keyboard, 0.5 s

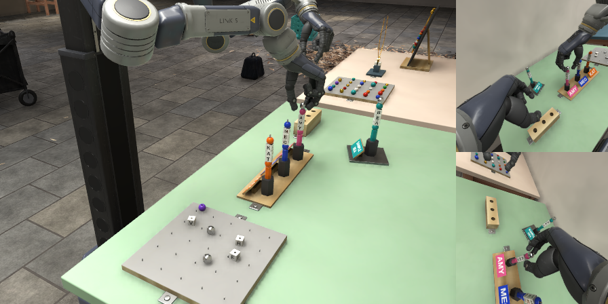R 182 341 900, -1 100 -1, 94 1 34, 20, tips 15 29 124, 24 64 125, 6 64 125, -10 41 66, -21 39 59. L 241 282 1130, -21 91 -36, -63 15 76, 18, tips 15 -23 124, 15 -71 126, 6 -43 74, -10 -40 66, -21 -39 59. Base. Camera 487, 0 47 88, 100 0 0

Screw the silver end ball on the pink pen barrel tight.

R> s1 q42 L> x1
